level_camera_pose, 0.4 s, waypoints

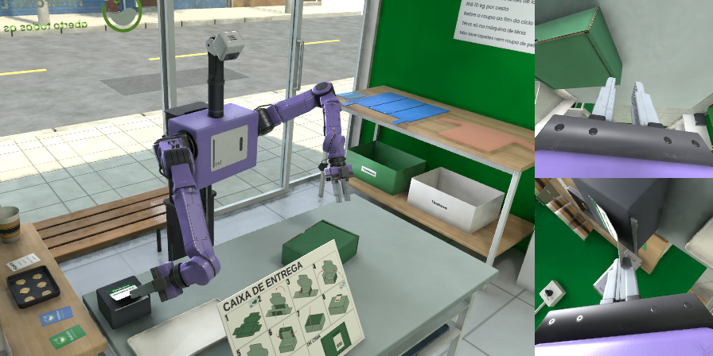R -319 883 1044, -89 45 0, 39 77 -51, 0. L 324 833 1559, 20 87 -45, 91 0 41, 26. Base. Camera 1001, 2 44 90, 100 -5 0
R420721511411545500539577449000 L581708640520587455591500541026 B500500500

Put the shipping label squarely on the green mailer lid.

R421697511411545499539577449000
